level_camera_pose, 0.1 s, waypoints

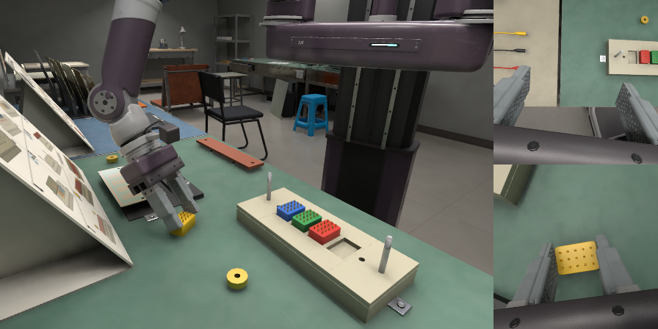R -110 295 456, 50 84 -22, -40 -1 -92, 43. L 391 -28 262, -51 82 -28, -47 1 88, 94. Base. Camera 324, 1 39 92, 100 -2 0
R472574364550584478460499408043 L598493315449582472453501588094 B500500500

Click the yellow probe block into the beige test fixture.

R472574364550584478460500408034 L598493315450582472453501588094
